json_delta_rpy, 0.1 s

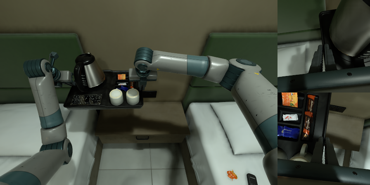R 660 -39 940, 33 0 -94, 0 -100 0, 7. L 695 361 949, 55 0 -83, 0 -100 0, 7. Base. Head -2 47. Camera 139 -1 1467, 68 -3 -74, -4 -100 0

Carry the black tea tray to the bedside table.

{"right": {"grip": 0.00}, "left": {"grip": 0.00}, "base": {"forward": 6.1, "left": 0.0, "turn_left": 0.0}}
